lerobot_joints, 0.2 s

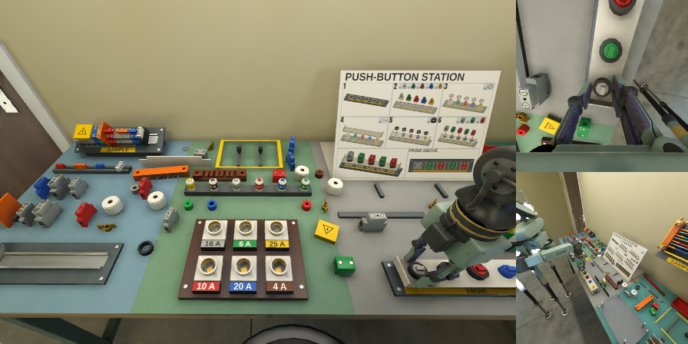R joints 100 110 -76 128 -66 88 87, 527 -184 56, 0 0 -100, -84 -54 0, 35. Torso joints 570. Base. Camera 232 31 485, 67 27 -69, 38 -93 0
{"j1.pos": 100.4, "j2.pos": 109.6, "j3.pos": -75.9, "j4.pos": 128.2, "j5.pos": -65.8, "j6.pos": 88.4, "j7.pos": 86.9, "grip.pos": 29, "t1.pos": 570.3, "forward.pos": 0.0, "left.pos": 0.0, "turn_left.pos": 0.0}

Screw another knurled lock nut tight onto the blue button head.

{"j1.pos": 100.4, "j2.pos": 109.8, "j3.pos": -75.5, "j4.pos": 128.0, "j5.pos": -65.4, "j6.pos": 88.7, "j7.pos": 86.9, "grip.pos": 37, "t1.pos": 570.3, "forward.pos": 0.0, "left.pos": 0.1, "turn_left.pos": 0.0}
